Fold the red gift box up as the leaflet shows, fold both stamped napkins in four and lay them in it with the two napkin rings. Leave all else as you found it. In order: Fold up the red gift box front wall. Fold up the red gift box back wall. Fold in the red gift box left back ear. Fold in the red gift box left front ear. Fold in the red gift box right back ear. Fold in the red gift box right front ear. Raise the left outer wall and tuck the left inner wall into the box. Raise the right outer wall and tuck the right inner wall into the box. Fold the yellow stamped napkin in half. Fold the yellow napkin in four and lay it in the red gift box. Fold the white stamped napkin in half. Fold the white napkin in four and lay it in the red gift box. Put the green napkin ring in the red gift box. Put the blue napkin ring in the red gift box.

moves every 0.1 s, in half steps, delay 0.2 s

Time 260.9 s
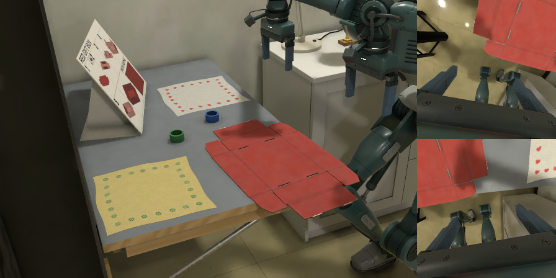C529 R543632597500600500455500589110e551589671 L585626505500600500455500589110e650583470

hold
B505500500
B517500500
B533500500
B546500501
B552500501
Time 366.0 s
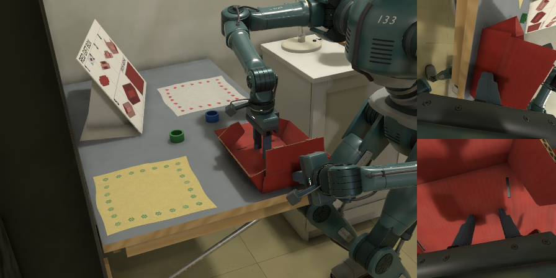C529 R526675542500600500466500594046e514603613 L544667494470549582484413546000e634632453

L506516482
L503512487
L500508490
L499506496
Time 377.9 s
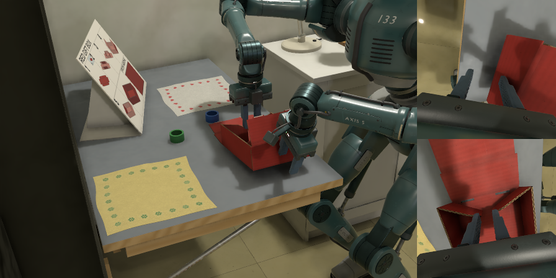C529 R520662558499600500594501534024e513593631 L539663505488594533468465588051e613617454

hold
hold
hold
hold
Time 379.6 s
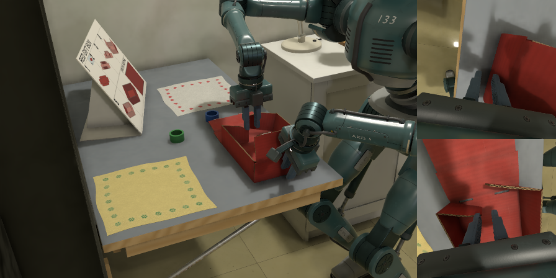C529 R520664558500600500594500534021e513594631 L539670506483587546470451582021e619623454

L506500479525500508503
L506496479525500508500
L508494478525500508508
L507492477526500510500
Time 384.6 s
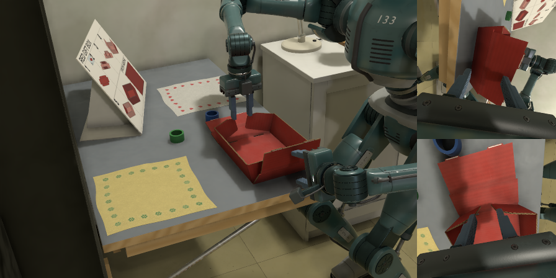C529 R514660570500600500593500536035e515594643 L544659495467536588488407533059e636632453

R503512500
R501512502
R503514500
R503516500
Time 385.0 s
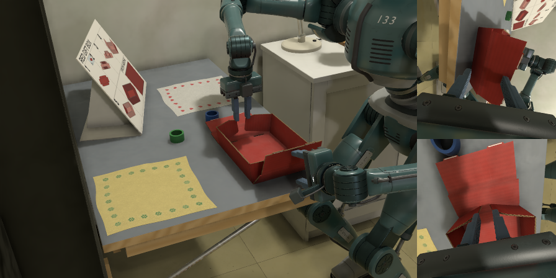C529 R514662570499600500593500536024e515594643 L544659495467536588488407533059e636632453

R503518500
R503520500
R503520500
R504520499
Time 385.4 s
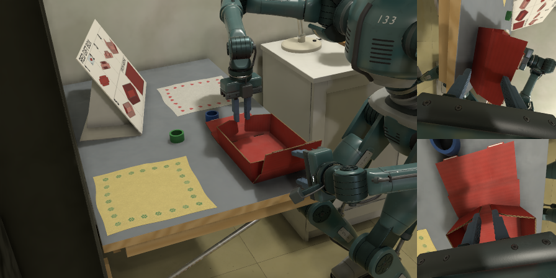C529 R514663570499600500593501536023e515594643 L544659495467536588488407534059e636632453

hold
hold
L497500503
L494500505
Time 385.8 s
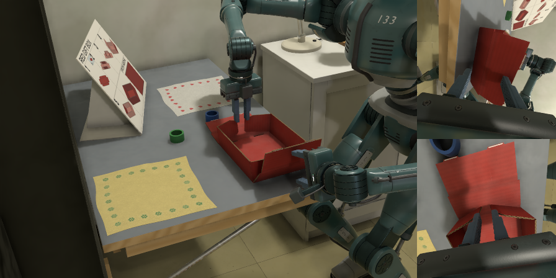C529 R514663570499600501593501536022e515594643 L544659495467536588488407534059e636632453

L492498509500498500500
L492498512
L491496515
L490494516
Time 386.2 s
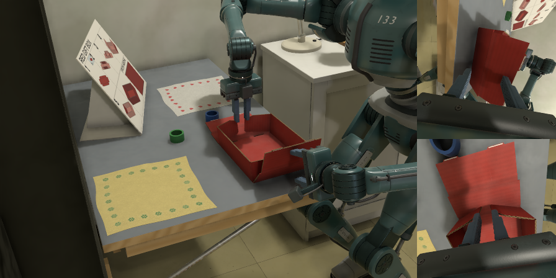C529 R514663570499600501593501536022e515594643 L543659497467536587488407533059e635632453

L491494518
L493494516
L493494516
L493494516
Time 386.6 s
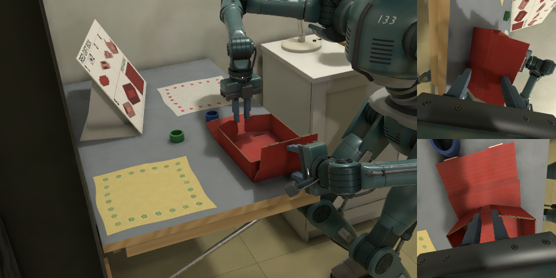C529 R514663570499600501593501536022e515594643 L541657501467536587488407533059e634633454

L493496516
L491498518
L491500518
L492500519
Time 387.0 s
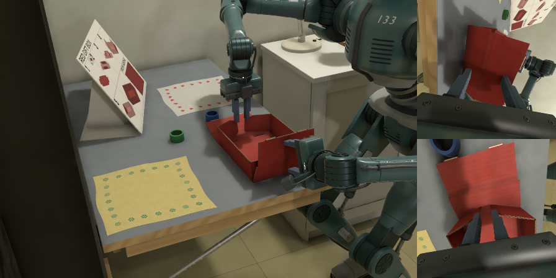C529 R514663570499600501593501536022e515594643 L540656504467536587488407534059e632633454

L492498519
L491498518
L493500516
L493502516
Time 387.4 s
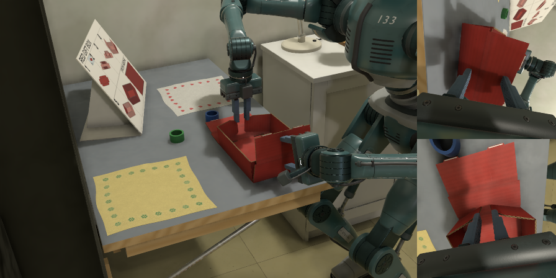C529 R514663570499600501593501536022e515594643 L538656508467536587488407534059e631634455

L492504519
L492504519
L493504516497498497500
L494504512495498497500e492488496
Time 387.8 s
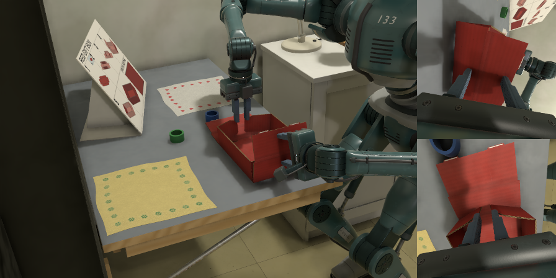C529 R514663570499600501593501536022e515594643 L536656512467536587488407533059e629635455

L495504509486500496500
L495504507482500494500
L495504507481500492500
L497506505480500491500
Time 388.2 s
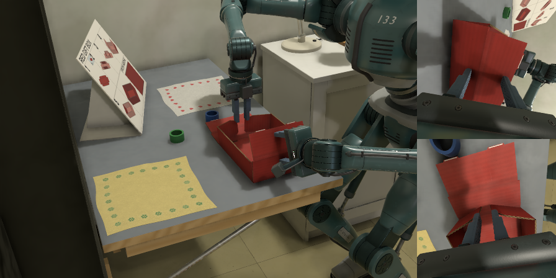C529 R514663570499600501593501536022e515594643 L536657515467543584485410540059e627631454

L497506505481502492500
L497506505482502494500
L497504505486500496500
L498504504492500496500
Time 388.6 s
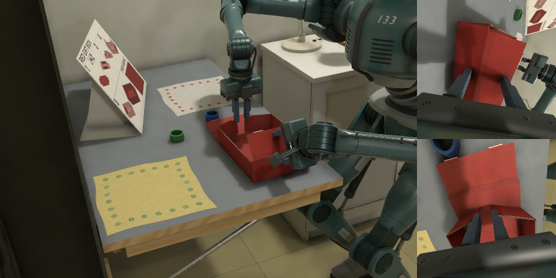C529 R514663570499600501593501536022e515594643 L535657515470556577480417553059e623627454

hold
hold
L500504503497500497500
L498504504495500497500
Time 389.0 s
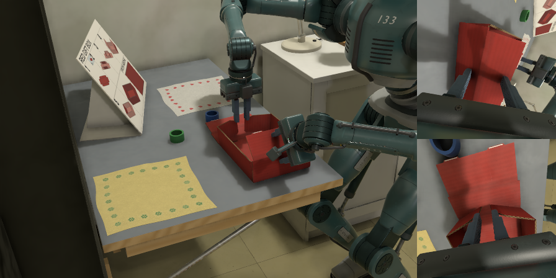C529 R514663570499600501593501536022e515594643 L535658516471561574478421557059e622626453

L498504504489500496500
L497506505485500494500
L497508505482502494500
L497508505481502492497
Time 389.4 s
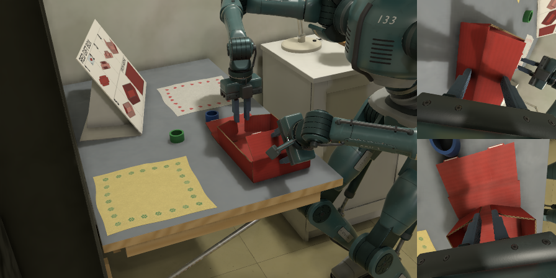C529 R514663570499600501593501536022e515594643 L535658516472566570476425562059e620624453

L498508507481500492500
L498508507481500492500
L498508507481500492500
L498510507480500491500
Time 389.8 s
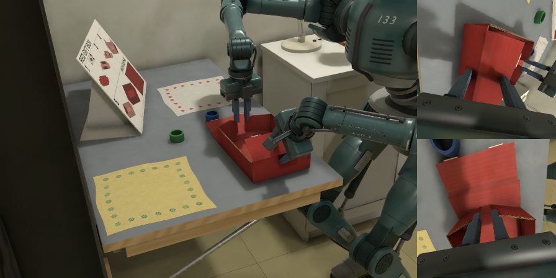C529 R514663570499600501593501536022e515594643 L535659516476577559473436572056e615620454

L498510507481500492500
L499510506481502492497
L498510504481502492500
L498510504481500492500e470480511
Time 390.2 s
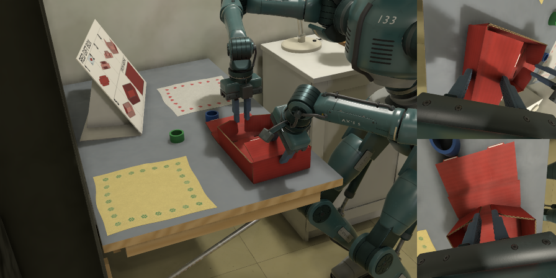C529 R514663570499600501593501536022e515594643 L534660517481586547469449581056e610617456

L498508504482500491500
L498508504482500491496
L498510504481500492500
L498508507481500492497
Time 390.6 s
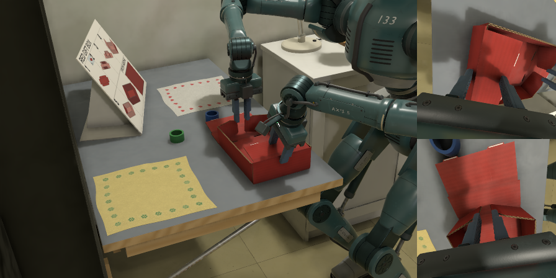C529 R514663570499600501593501536022e515594643 L534662517487593533466464587052e604612458

L499508506482502491500
L499508506485502494500
L499508506489500496500
L499506506495500497500
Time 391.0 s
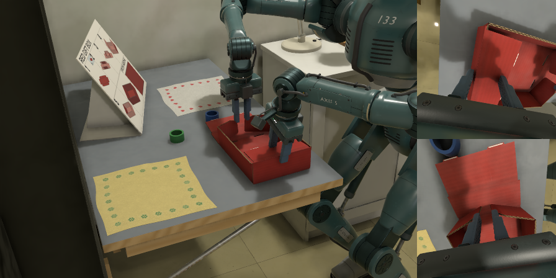C529 R514663570499600501593501536022e515594643 L534663517492597521465478591049e599610461

hold
hold
hold
L498506504499500498497
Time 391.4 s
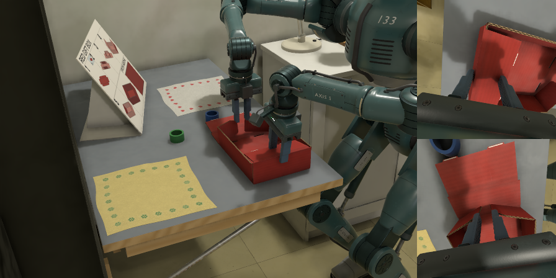C529 R514663570499600501593501536022e515594643 L534663517493599514464484592049e597609462

L498506504495500497500
L500508503491500495496
L500510503488502494495
L500512503487502493500
L500514503488500494493
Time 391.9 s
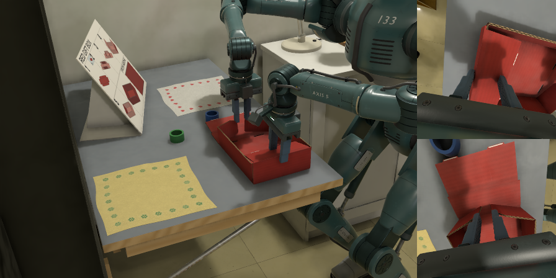C529 R514663570499600501593501536022e515594643 L535664516496600508464491593045e594608464

L500518500492500496500
R503518497 L500522503499502498492
L500524500
L500524503504500499494
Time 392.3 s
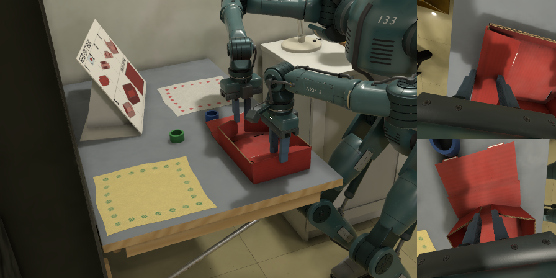C529 R514663570499600501593501536022e515594643 L535665515499600499464501593038e591607466

L500522503
hold
L498514504
hold
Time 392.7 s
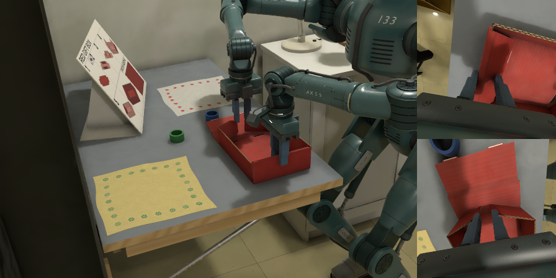C529 R514663570499600501593501536022e515594643 L535667515500600499464501593032e592608466

hold
hold
L500512503503502500495
hold
L501514502502500499494
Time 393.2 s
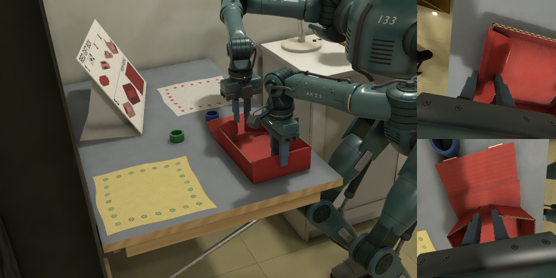C529 R514663570499600501593501536022e515594643 L535667515500600500464500593032e592608466

L500514500502500499494
L500516500
L500516500503500500494
L502514499
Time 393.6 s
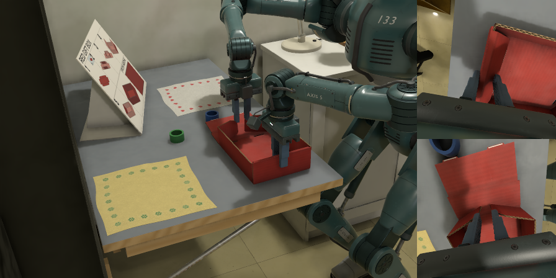C529 R514663570499600501593501536022e515594643 L535668514500600499464501593026e592609466

L500514500503502500494
L502512499
L502514499502500499494
hold
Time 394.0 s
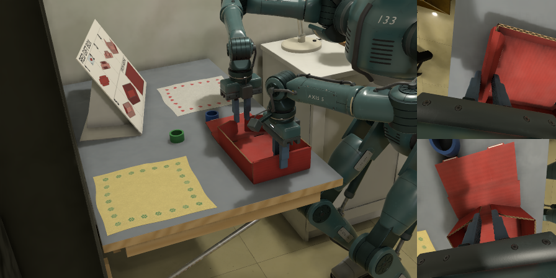C529 R514663570499600501593501536022e515594643 L536669513499600500464500593021e593609465

hold
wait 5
L502512499500500497490
L502508499
L502506499
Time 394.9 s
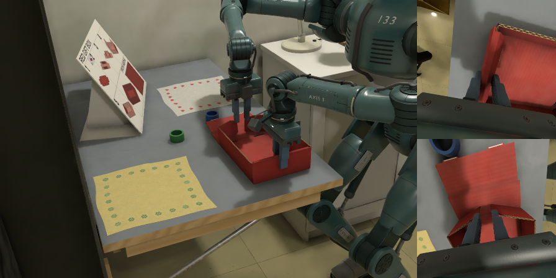C529 R514663570499600501593501536022e515594643 L536669513499600500464500593020e593609465

L502504499
hold
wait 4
L500502500500500497510
L500502503500500497509
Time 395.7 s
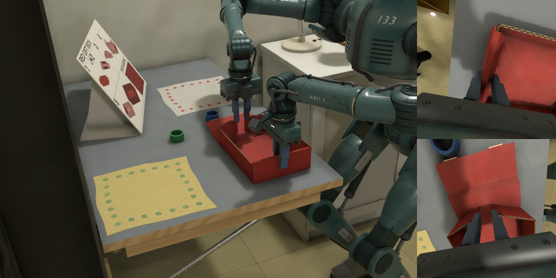C529 R514663570499600501593501536022e515594643 L536669513498600501464499593020e594609465

L497502503
L497504505
L495506507
L495510509e492496506
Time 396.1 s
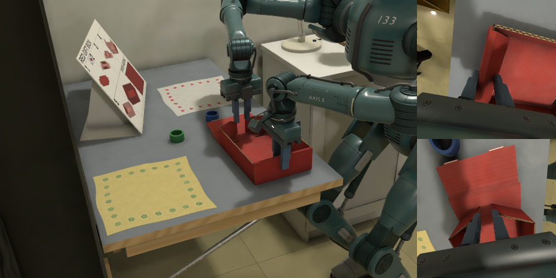C529 R514663570499600501593501536023e515594643 L536669513500600500464500593030e593609465

L495514509
L495516509
L495520509
L495520509
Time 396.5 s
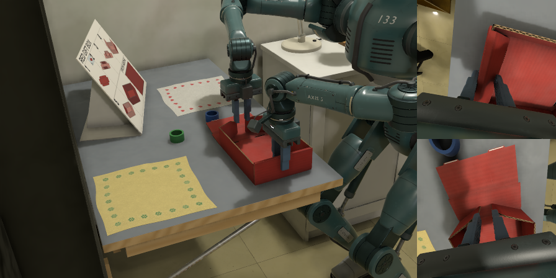C529 R514663570499600501593501536023e515594643 L536670513500600499463501593031e592608466

L496518511
L498516510
L498514510
hold
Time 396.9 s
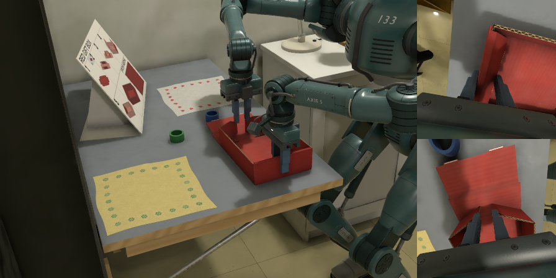C529 R514663570499600501593501536023e515594643 L536672513500600499463501593031e592609466

L496510511
hold
L498508510503502500494
L499506506
L500504503504502502490
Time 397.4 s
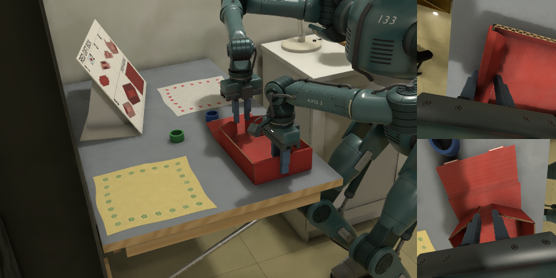C529 R514663570499600501593501536023e515594643 L536672513500600499463501593031e592610466

L500502500503500500490
L500502500503500500490
L502502499502500499490
L502502496500502500490
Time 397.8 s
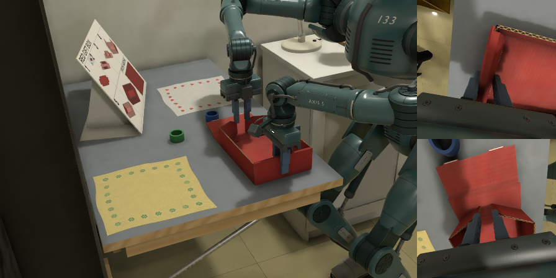C529 R514664570499600501593501536023e515594643 L536672513500600500464500593024e593610465

L502502496
L502502493
L502502493
hold
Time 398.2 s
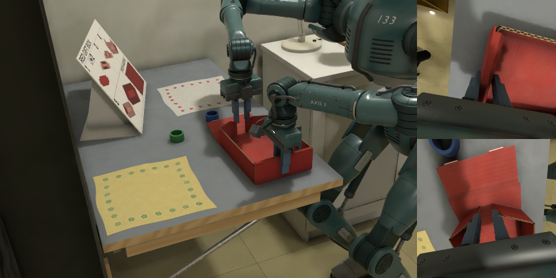C529 R514664570499600501593501536023e515594643 L536672512499600501464498593022e595610464

L500504497496500498490
hold
hold
R502510499 L499502498496500498510
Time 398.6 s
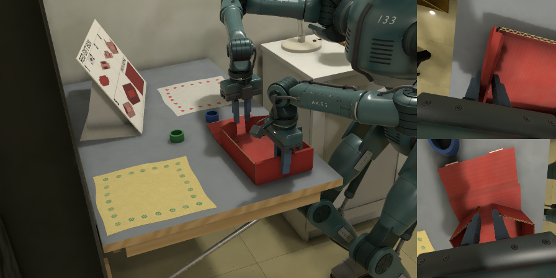C529 R514664570499600501593501536023e515594643 L537672512499600501464498593021e595610464

L498502501493500498512
R503508497 L497504503489500496500
R503506500 L497504503489500496503
R503504500 L498508501492500496500
